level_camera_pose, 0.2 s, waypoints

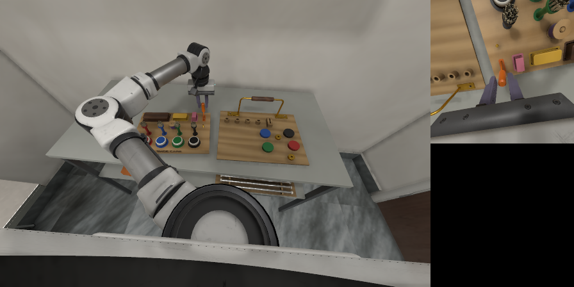R -59 469 541, 0 100 0, -100 0 1, 24. Base. Head 4 56. Camera 597, 0 83 56, 100 0 0
R485617385500600500400500501024 B500500500 E500500

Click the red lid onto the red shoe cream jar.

R486608385500600500400500501024
